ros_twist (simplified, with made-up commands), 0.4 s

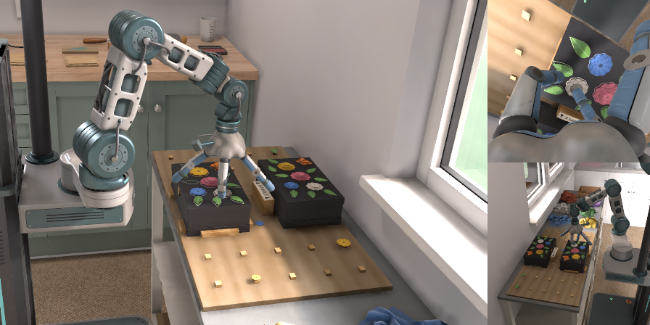R 397 -88 125, -3 -8 -100, 30 95 -8, 30, tips 0 -25 158, 124 0 138, 0 24 157, -124 0 138. Base. Camera 45 -1431 837, 26 87 -42, 96 -26 7

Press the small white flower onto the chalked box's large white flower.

twist: {linear: {x: 0.010, y: 0.015, z: 0.042}, angular: {x: 0.00, y: 0.00, z: 0.03}}
gripper: {position: 0.030}
thumb: {thumb_x: 0.000, thumb_y: 0.004, thumb_z: 0.000}
index: {index_x: 0.000, index_y: 0.000, index_z: 0.000}
middle: {middle_x: 0.000, middle_y: 0.000, middle_z: 0.000}
ring: {ring_x: 0.000, ring_y: 0.000, ring_z: 0.000}
cmd_vel: {linear: {x: 0.000, y: 0.000}, angular: {z: 0.000}}
